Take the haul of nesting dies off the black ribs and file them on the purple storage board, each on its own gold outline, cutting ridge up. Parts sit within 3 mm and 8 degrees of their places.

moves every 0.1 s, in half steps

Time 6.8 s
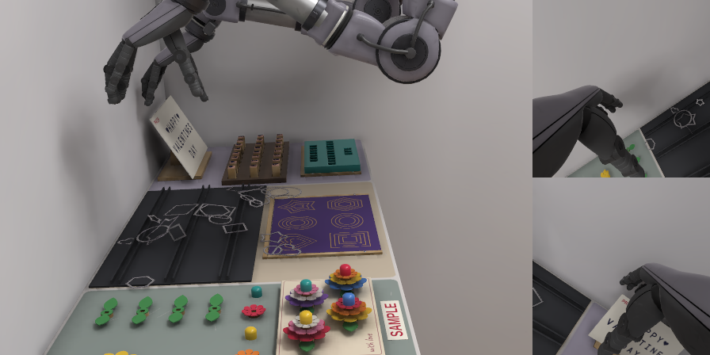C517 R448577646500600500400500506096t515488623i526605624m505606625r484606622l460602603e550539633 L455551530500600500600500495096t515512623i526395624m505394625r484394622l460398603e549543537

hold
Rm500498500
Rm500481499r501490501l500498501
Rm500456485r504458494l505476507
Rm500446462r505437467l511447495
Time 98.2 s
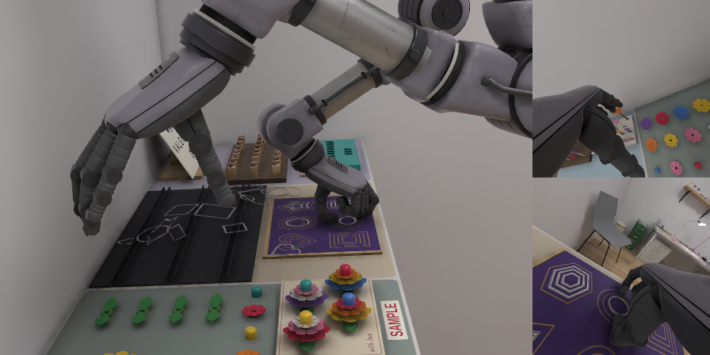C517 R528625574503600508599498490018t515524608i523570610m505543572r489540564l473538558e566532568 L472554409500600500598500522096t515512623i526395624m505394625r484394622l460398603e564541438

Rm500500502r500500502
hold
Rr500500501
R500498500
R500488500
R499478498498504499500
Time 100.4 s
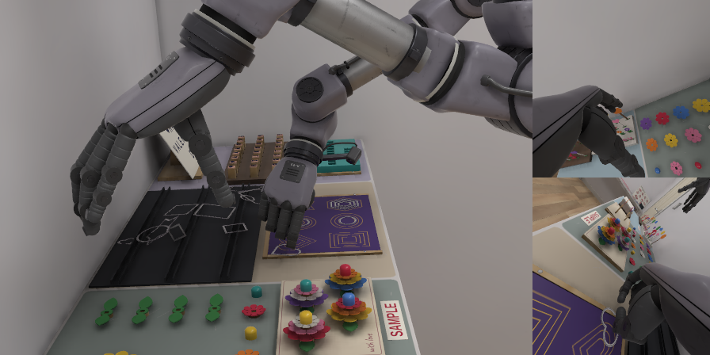C517 R500620539475597502476496403000t515535608i522556610m505543575r489540566l473538560e579524568 L472554409500600500598500522096t515512623i526395624m505394625r484394622l460398603e564541438

hold
R498500499m500500499
R498502499
R500510500500498500500
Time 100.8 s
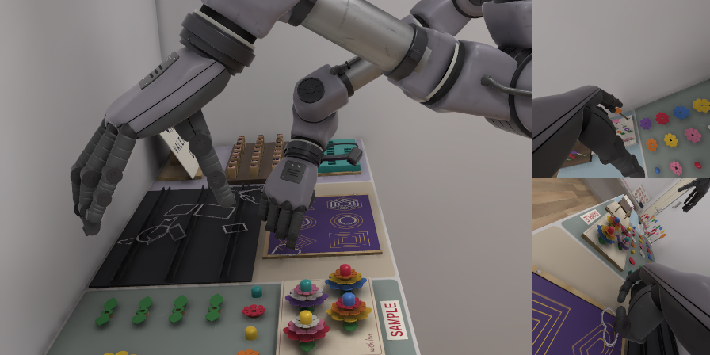C517 R500620539474597502475496403000t516536608i522557610m505543574r489540567l473538560e579524568 L472554409500600500598500522096t515512623i526395624m505394625r484394622l460398603e564541438

R502518501
R502520501
R502518501
R500514500
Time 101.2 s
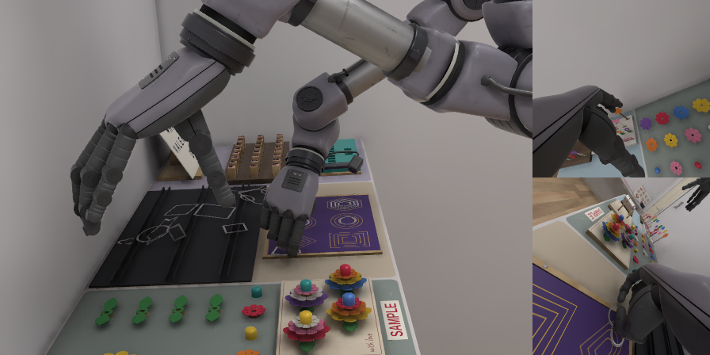C517 R501624539474597502476496403000t516536608i522557610m505543574r489540567l473538560e578526568 L472554409500600500598500522096t515512623i526395624m505394625r484394622l460398603e564541438

R499510502
hold
R500502500
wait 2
Rt500502501i500496500
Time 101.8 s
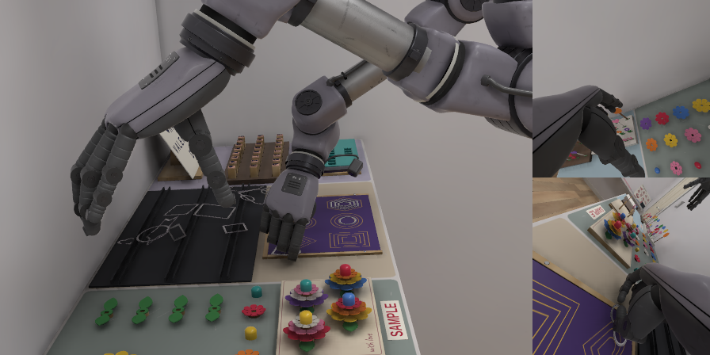C517 R501625539474597502476496403000t516537608i522557610m505543574r489540567l473538560e577526568 L472554409500600500598500522096t515512623i526395624m505394625r484394622l460398603e564541438

Rt500504501i500495500
Ri500495500
Rt500503500i500496499
Rt500498500i500499499
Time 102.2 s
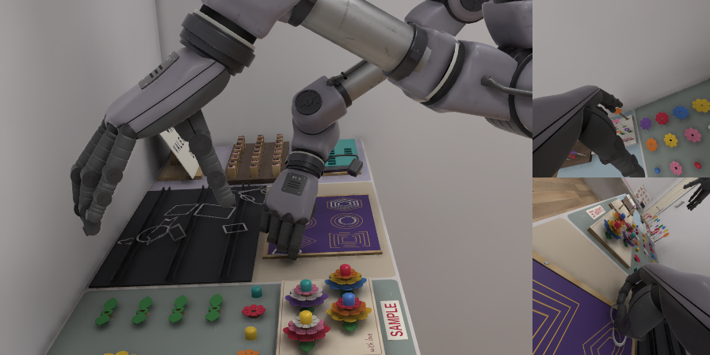C517 R501625540474597502476496403000t515540608i521552610m505543574r489540567l473538560e577526568 L472554409500600500598500522096t515512623i526395624m505394625r484394622l460398603e564541438

Rt501501499i500497498r500500499l500500499
Rt501503498i500496497m500500497r500500497l500500497
hold
Rm500500497r500500497l500500497
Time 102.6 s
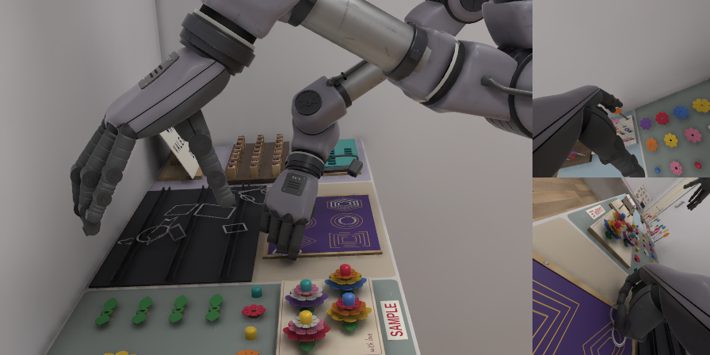C517 R501625539474597502476496403000t515539607i521552610m505544572r489540564l473538557e577526568 L472554409500600500598500522096t515512623i526395624m505394625r484394622l460398603e564541438

R500496500t501502500m500500497r500500497l500500498
R500488500i500497499m500500497r500500497l500501498
R500472500501500498500t500501500r500501498
R499456502499502496500t500502499i500498499
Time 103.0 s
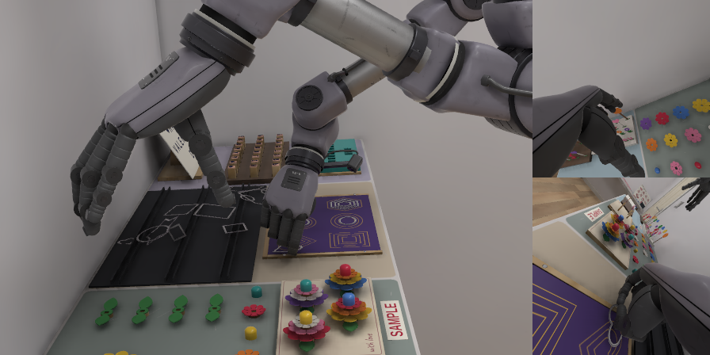C517 R501622539475597502476496403000t516539608i521551610m505544568r489541561l473538555e578525568 L472554409500600500598500522096t515512623i526395624m505394625r484394622l460398603e564541438

R497450503497514482500t500503499i500498499
R496450507493528462500
R491452508493540448500i500498498
R490458512496548438500i500497498
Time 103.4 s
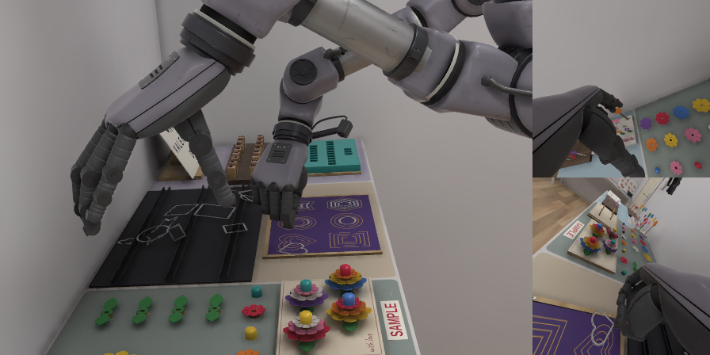C517 R501611541500600501458501409000t515540608i521551609m505543568r488541560l473539554e579524571 L472554409500600500598500522096t515512623i526395624m505394625r484394622l460398603e564541438

R493466510498554437500
R493474515504558439500t501503499m500500499r500500499
R495482515510558440500i500497498m500501498l500501499
R496486513513560443500i500496498m500501498r500501498l500501498
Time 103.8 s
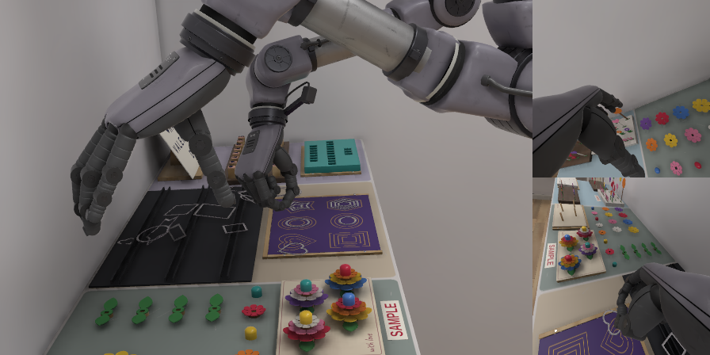C517 R501605543545589493431530434000t515541608i521550609m505544567r488541560l473539554e571528573 L472554409500600500598500522096t515512623i526395624m505394625r484394622l460398603e564541438

R495488515518562447500t501501499i500498499r500501499l500500499
R499492516522564448500m500500501r500500501
R500496515527564454500l500499501
R501496517530564457500l500500501
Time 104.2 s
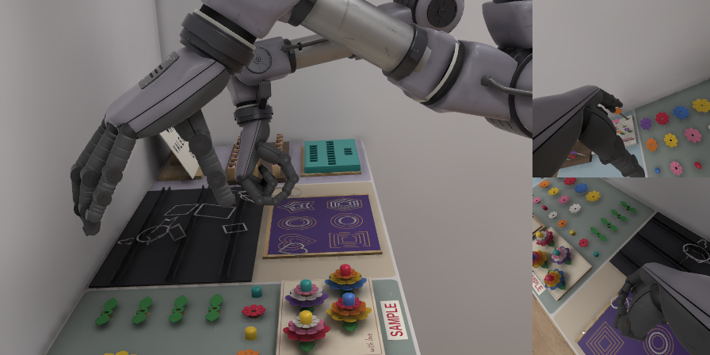C517 R502602547569569478428566479000t516540608i521550609m505544567r488542560l473539553e564532573 L472554409500600500598500522096t515512623i526395624m505394625r484394622l460398603e564541438

R502498515533564462500l500500501
R503500518536564465500m500499501
R504502516539564468500
R505504516544564472500
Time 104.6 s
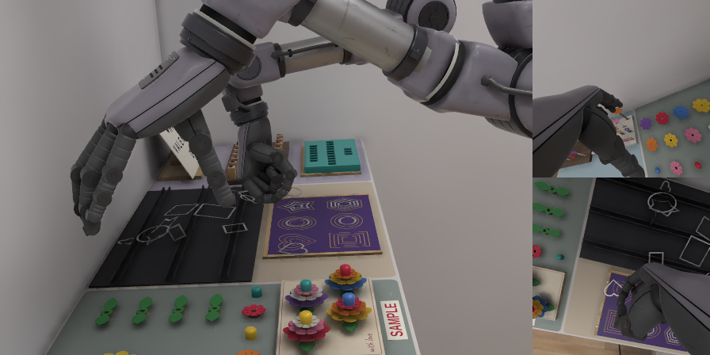C517 R503602550570558459450581530000t516540608i521550609m505544568r488541560l473539554e561534570 L472554409500600500598500522096t515512623i526395624m505394625r484394622l460398603e564541438

R507506517547566475500t500502499
R506506514548564479500
R507508517551564484500
R508512515552562489500
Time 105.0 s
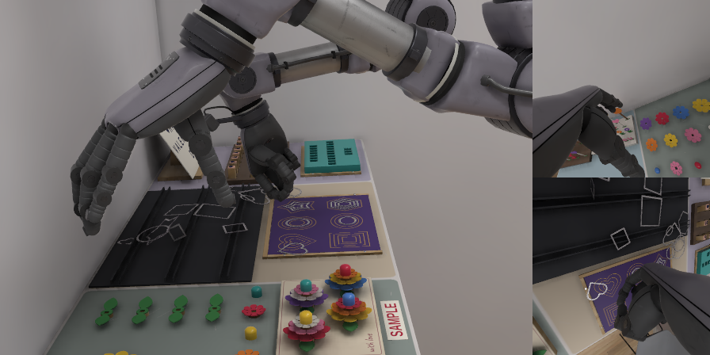C517 R504603553556565449490566574000t515540608i521550609m505543568r488541560l473539554e559536562 L472554409500600500598500522096t515512623i526395624m505394625r484394622l460398603e564541438

R509516513553560491500
R507518512556560494500
R509524511559560497500
R509530511560558502500
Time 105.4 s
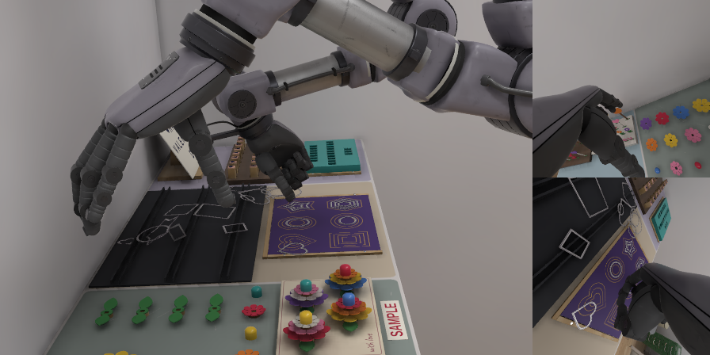C517 R505607556540581456527535590000t515540608i521550609m505543568r488541560l473539554e557537553 L472554409500600500598500522096t515512623i526395624m505394625r484394622l460398603e564541439

R507536511555550504500
R505540510549542505500
R504536507538532505500t501501500
R503528505526522504500
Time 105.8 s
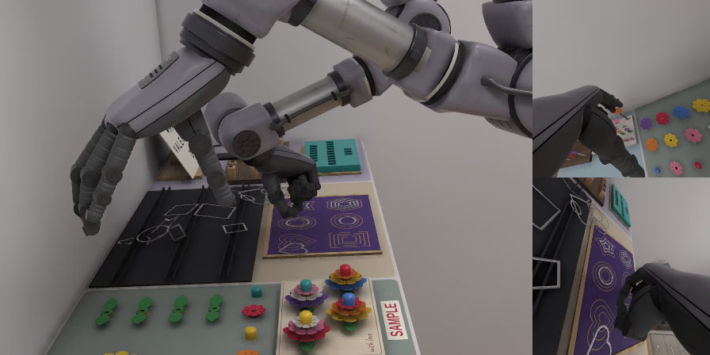C517 R506616559524595481560500580000t515540608i521550609m505543568r488541560l473539554e553538547 L472554409500600500598500522096t515512623i526395624m505394625r484394622l460398603e564541439

R503518503514512502500
R499508502506504502500i500499499
hold
hold
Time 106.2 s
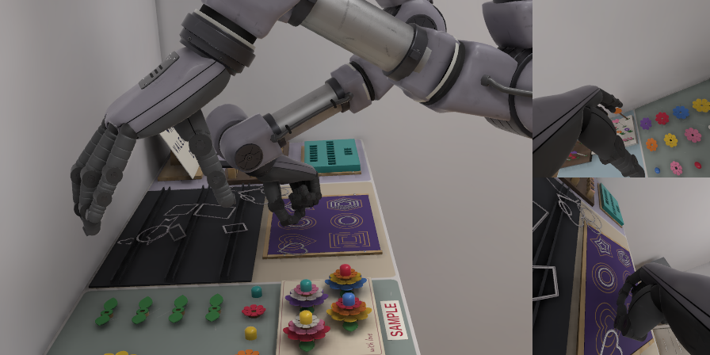C517 R506619560522597487564496576000t516540608i521551609m505543568r488541560l473539554e552539546 L472554409500600500598500522096t515512623i526395624m505394625r484394622l460398603e564541438

hold
Ri500498499 B501504497
B503516490
B507531482
Rt500502499i500498499 B510542476
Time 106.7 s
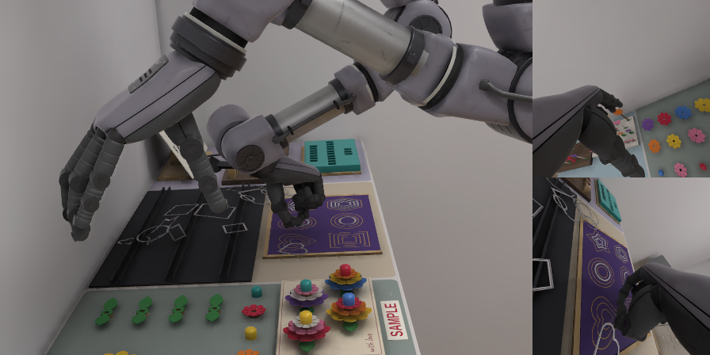C517 R508619555522597486567496574000t516540608i521550609m505543568r488541560l473539554e553539539 L469554405500600500598500519096t515512623i526395624m505394625r484394622l460398603e562541431

R499500496 B511545474
B510541476
B507530482
B503513491
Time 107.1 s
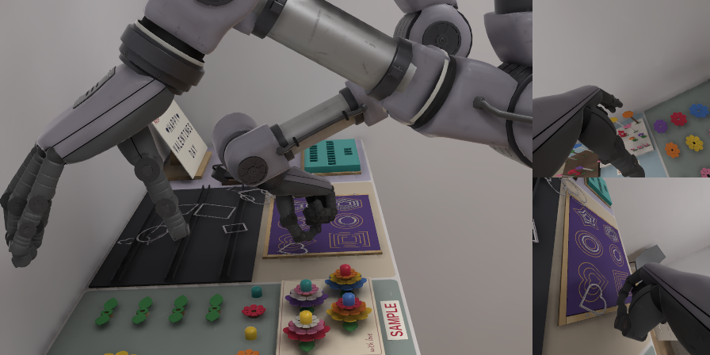C517 R511619539521596484572496570000t515540608i521550609m505543568r488541560l473539554e556538521 L462554392500600500599500512096t515512623i526395624m505394625r484394622l460398603e556541413

hold
hold
hold
hold
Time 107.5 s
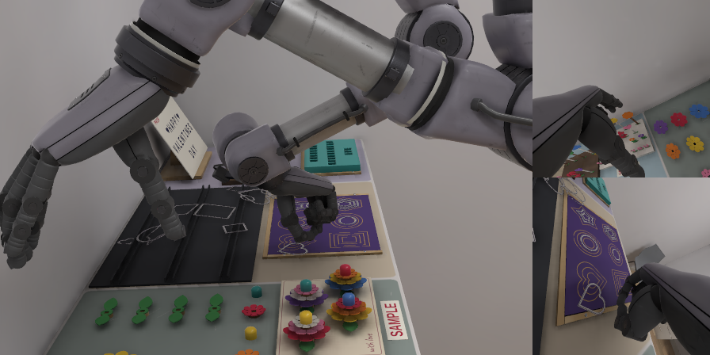C517 R511619539521597484572496569000t515540608i521550609m505543568r488541560l473539554e556539521 L462554393500600500599500512096t515512623i526395624m505394625r484394622l460398603e556541412

hold
R489498503498490506500
R477498506498480512500t501501500i500500499m500500501r500499502l500500501
R468498509499464518500t500498500i500503500m500500504r500499504l500499503
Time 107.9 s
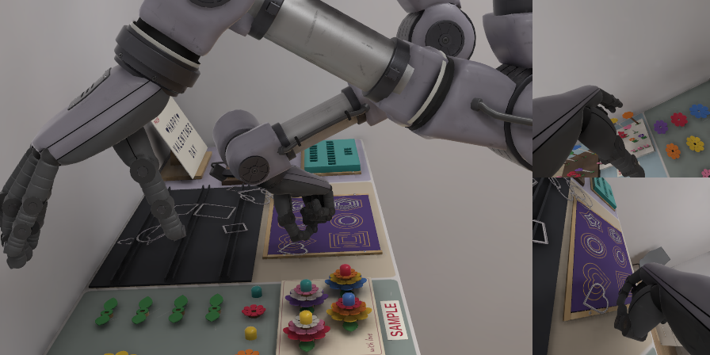C517 R509619540518597485567499575000t515540608i521550609m505543568r488541561l473539555e557538520 L462554393500600500599500512096t515512623i526395624m505394625r484394622l460398603e556541412

R461496511497448522500t500497501i500506501m500500506r500499505l500499504
R459496512497432524500t500497501l500499504
R460496515499420525500r500500502
R466496517502414521500t500499500i500501500
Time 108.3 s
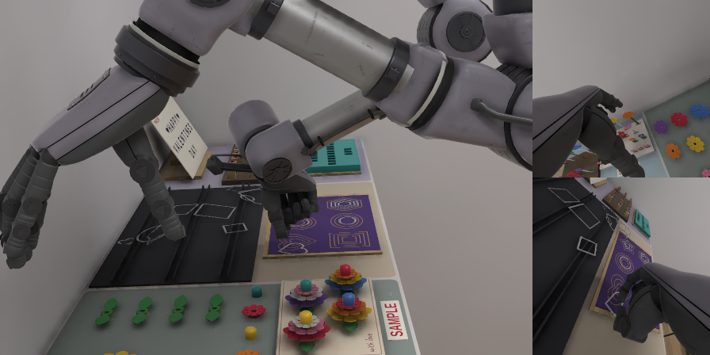C517 R499618543508599489523509597000t515537609i522556610m505543574r489540565l473537559e565535518 L462554393500600500599500512096t515512623i526395624m505394625r484394622l460398603e556541412

R474498517503412518500
R483502516504414514500
R493504517507414512500
R505506516507424511500
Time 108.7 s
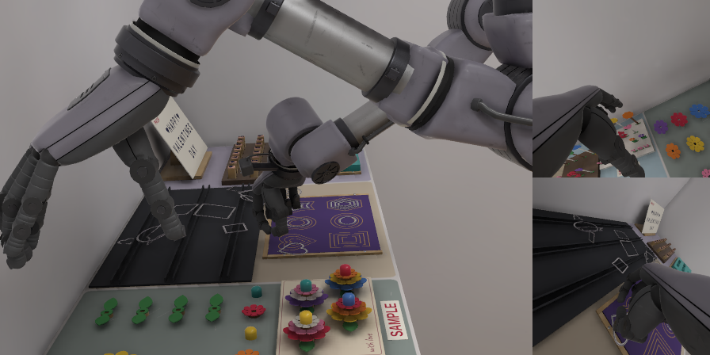C517 R495618547503600496458505591000t515537608i522556610m505543574r489540566l473537560e576531524 L462554393500600500599500512096t515512623i526395624m505394625r484394622l460398603e556541412

R517508514506438508500
R522508511505454504500
R521508506501470502500
R514506502
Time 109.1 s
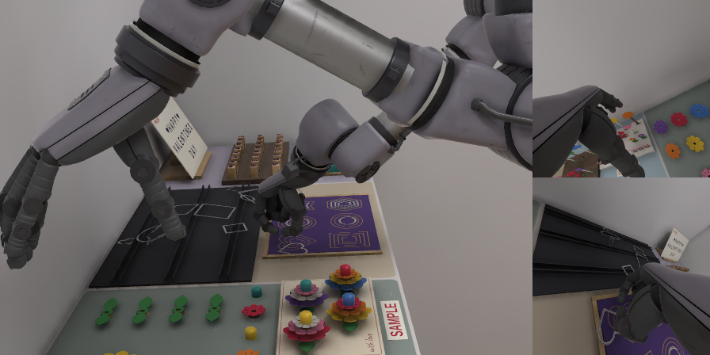C517 R499620549500600500428500570000t515537608i522556610m505543574r489540566l473537560e584526531 L462554393500600500599500512096t515512623i526395624m505394625r484394622l460398603e556541412

R506502502500496500500
hold
hold
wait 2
R498500499
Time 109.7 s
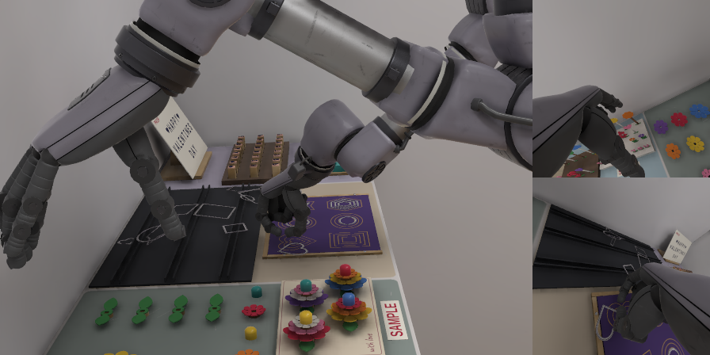C517 R499620550501600500427500569000t515537608i522556610m505543574r489540566l473537560e584526532 L462554393500600500599500512096t515512623i526395624m505394625r484394622l460398603e556541412

hold
hold
R500500500
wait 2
R502508501499500502500
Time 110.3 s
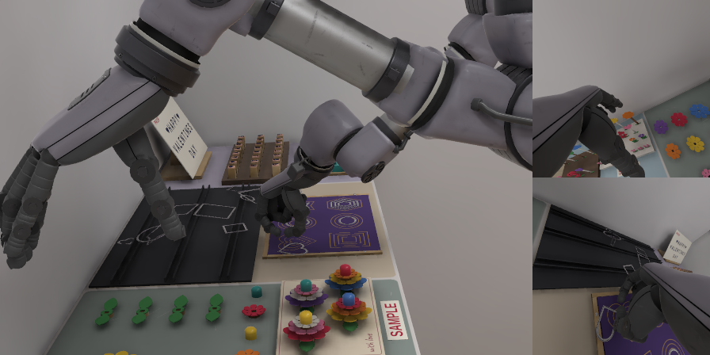C517 R499620550500600500427500569000t515537608i522556610m505543574r489540566l473537560e584526532 L462554393500600500599500512096t515512623i526395624m505394625r484394622l460398603e556541412

R502518501
R502522501
R500518500
R500514500
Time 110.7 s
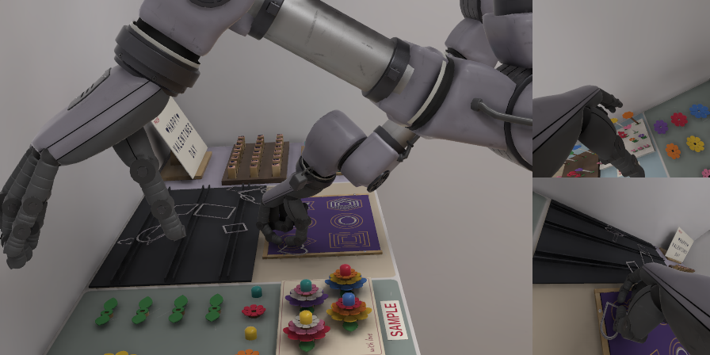C517 R499625550500600500427500569000t515537608i522556610m505543574r489540566l473537560e582527533 L462554393500600500599500512096t515512623i526395624m505394625r484394622l460398603e556541412

R500510500
hold
R500502500
hold
Ri500501500
hold
Rt501499500
Rt501501500i500499500
Rt500504500i499496500
R500500500
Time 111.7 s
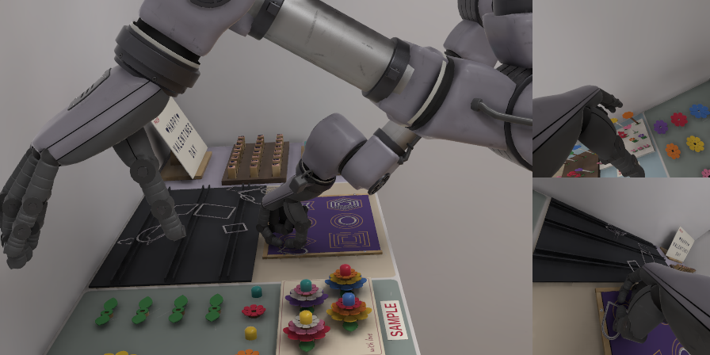C517 R499626550500600500427500569000t516538608i522555609m505543574r489540566l473537560e581528533 L462554393500600500599500512096t515512623i526395624m505394625r484394622l460398603e556541412

Rt500504500i500495500
Rt500503500i500496500
Rt500499500i500499500
Rt501502498i500498498m500500498r500500499l500500499
Rt501503498i500497497m500500497r500500497l500500497
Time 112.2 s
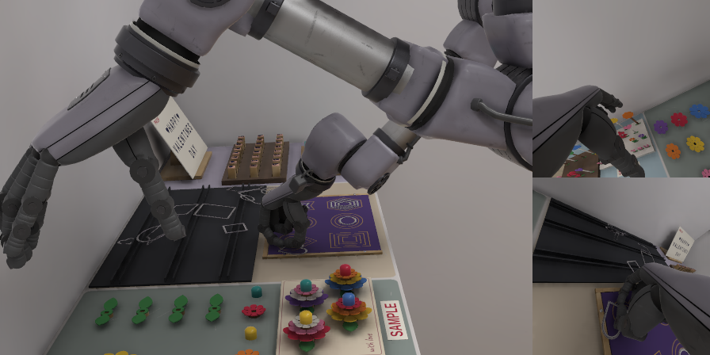C517 R499625550500600500427500569000t515539608i521552609m505543574r489540566l473537559e582528533 L462554393500600500599500512096t515512623i526395624m505394625r484394622l460398603e556541412

Rt501504498i500496498m500500497
Rm500500497r500500497l500500497
Rm500500497r500500497l500500498
Rm500500497l500500498
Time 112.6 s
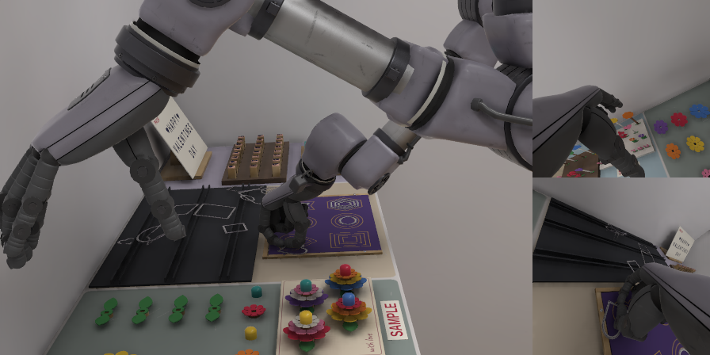C517 R499625550500600500427500569000t515540608i521552609m505543569r489540561l473537556e582528533 L462554393500600500599500512096t515512623i526395624m505394625r484394622l460398603e556541412

Rm500500497r500500497l500501498
R500500500
R500492500m500500497r500501498l500501498
R500480500500498500500
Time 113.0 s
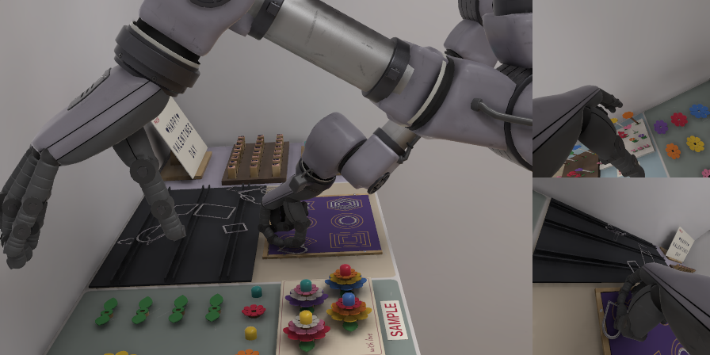C517 R499625550500600500427500569000t515540608i521552610m505544566r488541558l473539553e582527533 L462554393500600500599500512096t515512623i526395624m505394625r484394622l460398603e556541412

R500472500502488501500
R502470501502474501500
R504476501500452500500
R502480501500434500500
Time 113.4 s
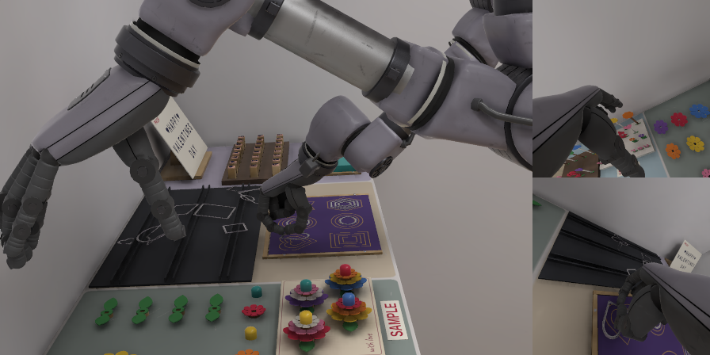C517 R500619550500600500415500552000t515540608i521552610m505543565r488541558l473539552e587524536 L462554393500600500599500512096t515512623i526395624m505394625r484394622l460398603e556541412

R504484501500432500500
R504488501500438500500
R504492501500446500500
R504494501500450500500
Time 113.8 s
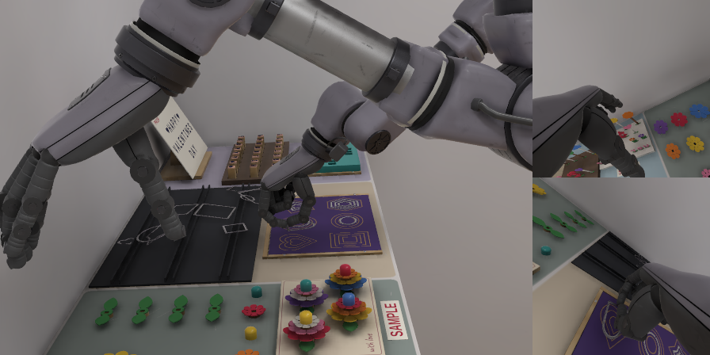C517 R501616550500600500400500508000t515540608i521552610m505543565r488541558l473539552e589520545 L462554393500600500599500512096t515512623i526395624m505394625r484394622l460398603e556541412

R502496499500450500500
R504496499500444500500
R506496500500438500500
R506496500499430498500
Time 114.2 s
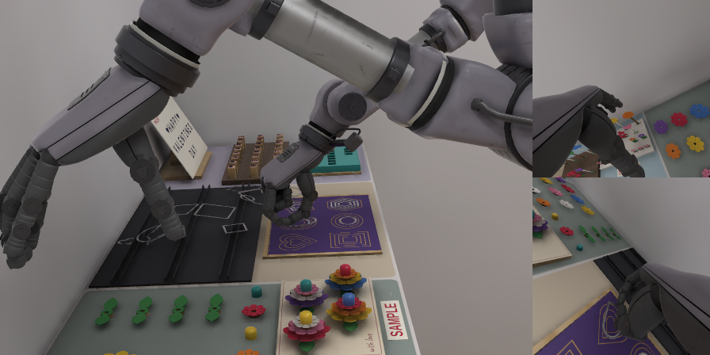C517 R501615550499600500406499466000t515540608i521552610m505543565r488541558l473539552e588517558 L462554393500600500599500512096t515512623i526395624m505394625r484394622l460398603e556541412

R506498500499422498500
R504498499498418499500
R506500500498416499500
R506502500498414499500
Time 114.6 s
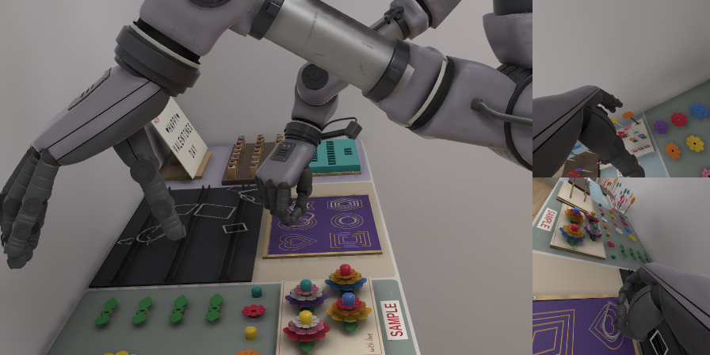C517 R503615549499600500442499418000t515540608i521552610m505543565r488541558l473539552e577515575 L462554393500600500599500512096t515512623i526395624m505394625r484394622l460398603e556541412

R508504500499414498500
R508506500499414498500
R508510500501414498500
R508512502501418498500
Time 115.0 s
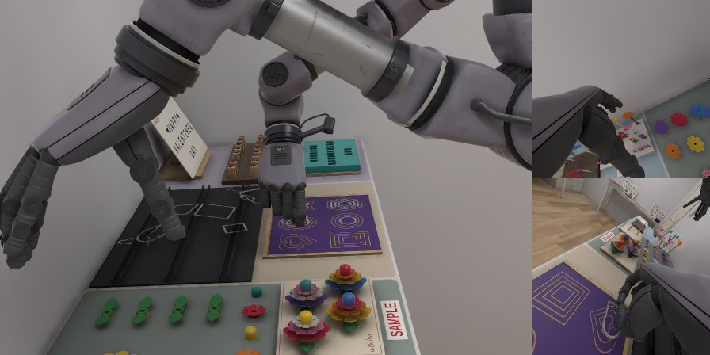C517 R504616549499600499504499400000t515540608i521552610m505543565r488541558l473539552e566520575 L462554393500600500599500512096t515512623i526395624m505394625r484394622l460398603e556541413

R508514500501426498500
R508514502501438498500
R508514502501456496500
R504512501501472496500
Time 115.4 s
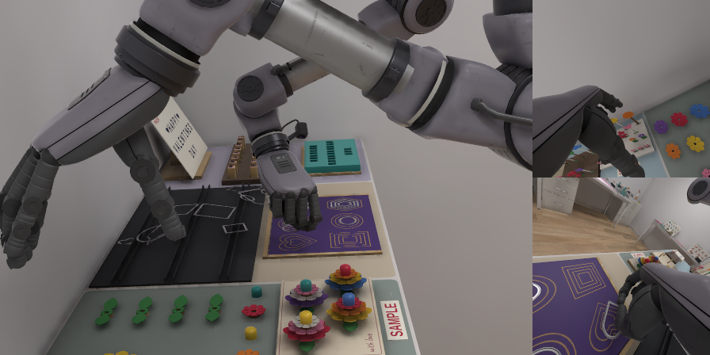C517 R506619549500600498548499412000t515540608i521552610m505543565r488541558l473539552e559528567 L462554393500600500599500512096t515512623i526395624m505394625r484394622l460398603e556541413

R502506499502486499500t500503499i499496497m500501500r500501499l500501500
hold
R502500501
hold
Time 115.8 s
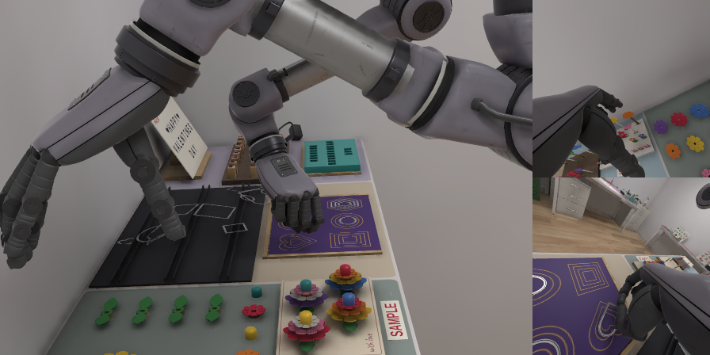C517 R506619549500600499554499416000t515539609i521551608m505544565r488542557l472540552e558530565 L462554393500600500599500512096t515512623i526395624m505394625r484394622l460398603e556541412

hold
R502502501505502504500
R502506499510502507500
R502506499514502510500
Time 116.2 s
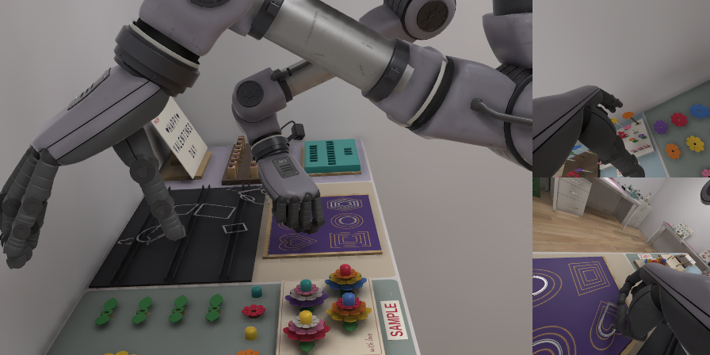C517 R506620549498600503553504415000t515539609i521551608m505544565r488542557l472540552e560530563 L462554393500600500599500512096t515512623i526395624m505394625r484394622l460398603e556541412

R501504498515502513500
R502504499515502513500t501505498
R502504499514502510500
R502506499512502510500
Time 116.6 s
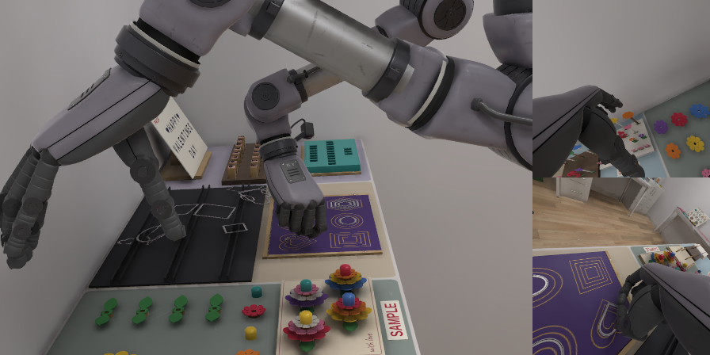C517 R507621550489598514551518416000t515539609i521551608m505544565r488542557l472540552e566530559 L462554393500600500599500512096t515512623i526395624m505394625r484394622l460398603e556541412

R501506498512500510500
R501510498508500507500
R501512498
R500510500
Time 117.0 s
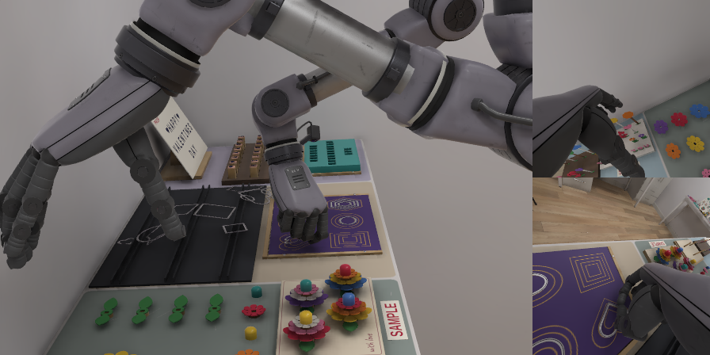C517 R507623550484597520549525417000t515539609i521551609m505544565r488542557l472540552e568530555 L462554393500600500599500512096t515512623i526395624m505394625r484394622l460398603e556541412

R500508500502500501500t501504498i500498499
R500506500t500501500i500499500
R500502500t500499500i500500499
Ri500501500
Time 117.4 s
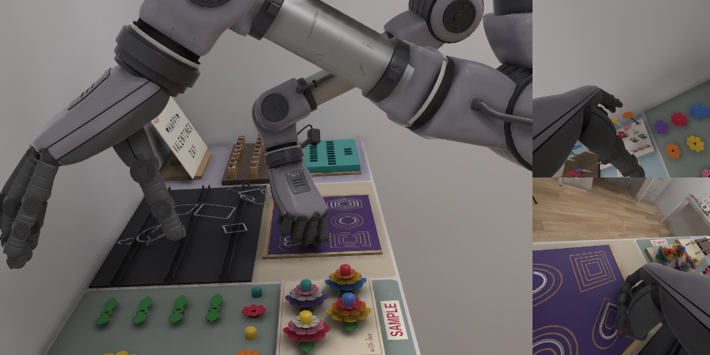C517 R506624550484597520549526417000t515539609i521551609m505544565r488542557l472540552e568531554 L462554393500600500599500512096t515512623i526395624m505394625r484394622l460398603e556541412

Rt500498500i500503500m500500502r500499501l500500501
Rt501495500i501506501m500499505r500499505l500499504
Rt501494500i501508501m500499507r500499505l500499504
Rm500500506r500499506l500499504
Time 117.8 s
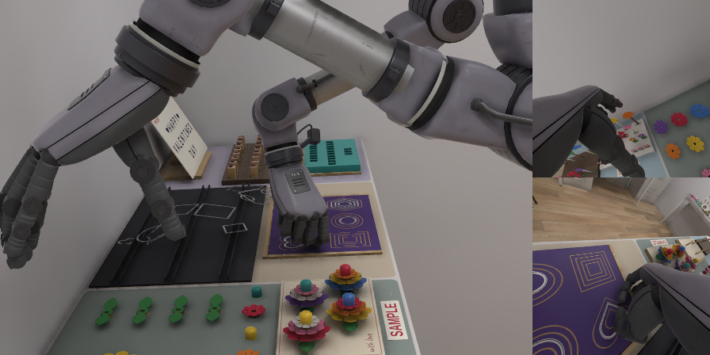C517 R506624550484597520549526417001t515534609i522557609m505543570r489541561l473539556e568531554 L462554393500600500599500512096t515512623i526395624m505394625r484394622l460398603e556541412

Rm500500504r500499504l500499503
Rr500499503
Rm500500501l500499502
Rm500500501
hold
Rt500500499
hold
R500498500
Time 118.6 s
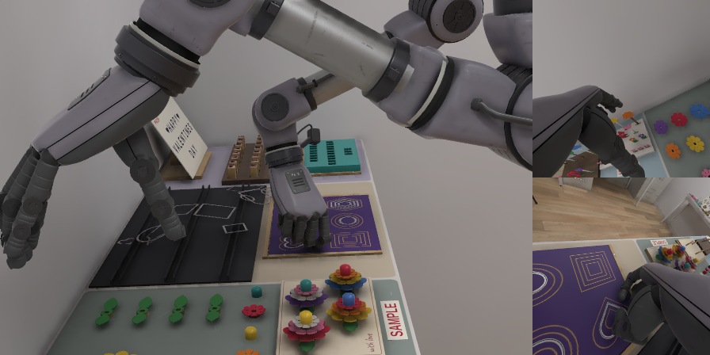C517 R506624550484597520549526417004t516532608i522560610m505543574r489540566l473537560e568531554 L462554393500600500599500512096t515512623i526395624m505394625r484394622l460398603e556541412

R500490500
R499478502500502500500
R498466506507512498500
R493458508514524494500t500501500i500498500
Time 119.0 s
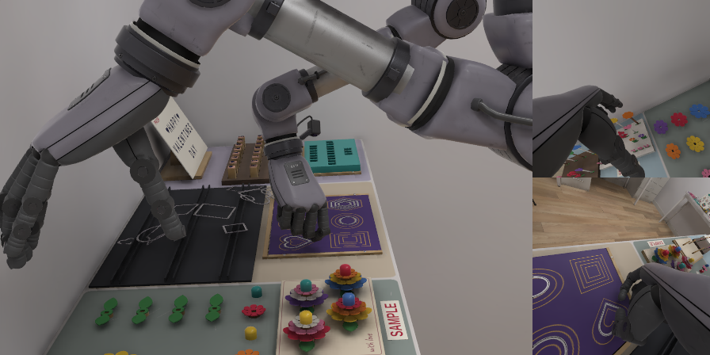C517 R506619550485596523546527416005t516532608i522560610m505543574r489540566l473537560e569529556 L462554393500600500599500512096t515512623i526395624m505394625r484394622l460398603e556541412

R490458514526542491500t500501500i500499500
R485460521535560488500t500503499i500497498m500500499r500500499l500501499
R484466524540568491500t500501500i500499500m500501500r500500501l500501500
R482474530541570496500m500500501r500500501
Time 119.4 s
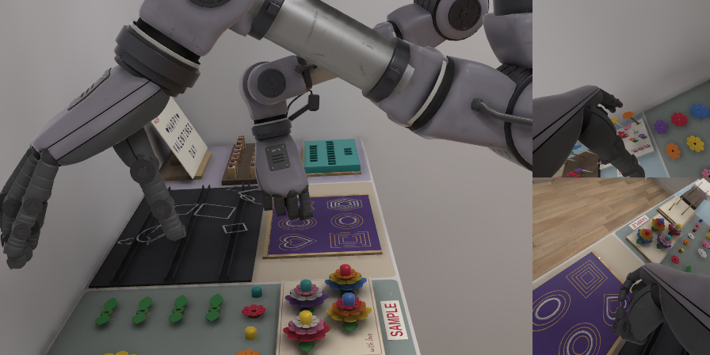C517 R504610556506588547513546412001t516534608i522558609m505544574r489540565l473538559e569530553 L462554393500600500599500512096t515512623i526395624m505394625r484394622l460398603e556541412

R483478535540574500500t500501500i500499500m500500499r500501500l500500499
R479482540541574504500t500500501i500499500m500499500l500499500
R481484542539574510500t500501500
R480486544539574516500t500503499i500497499m500500499r500500499l500500499
